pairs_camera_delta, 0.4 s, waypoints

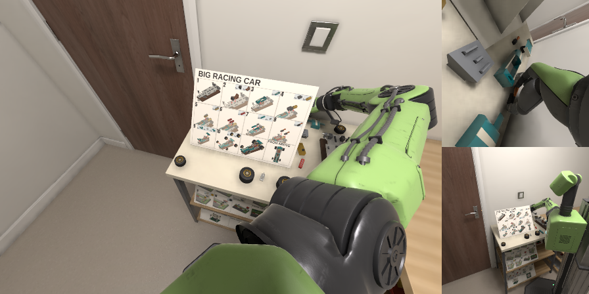R 373 -154 805, 13 15 98, -97 -20 16, 24, tips 15 20 124, 15 75 125, 6 43 67, -10 40 59. Base. Head -38 52. Camera 556, 0 -61 -79

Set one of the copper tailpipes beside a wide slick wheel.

position x=+0 y=-25 z=-32 rotation rx=-0.3 ry=+0.3 rz=+0.0 grip=-15 thumb thumb_x=+2 thumb_y=+20 thumb_z=-5 index index_x=+2 index_y=-21 index_z=-5 middle middle_x=+0 middle_y=+1 middle_z=-4 ring ring_x=+0 ring_y=+1 ring_z=-2 | base forward=+0 left=+0 turn_left=+0.0 | head pan=+0.3 tilt=+0.0
